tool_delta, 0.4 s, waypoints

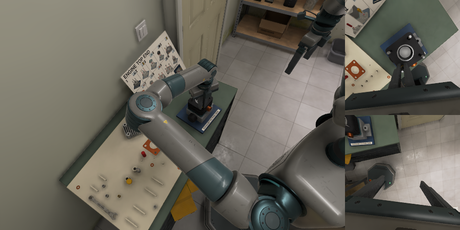R 525 661 648, 0 100 0, 79 0 62, 128. L 97 834 552, 0 100 0, 92 0 39, 10. Base. Camera 988, -6 86 52, 100 6 0

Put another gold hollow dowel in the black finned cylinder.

R500499500500500500500 L500500496500500500512 B500500500
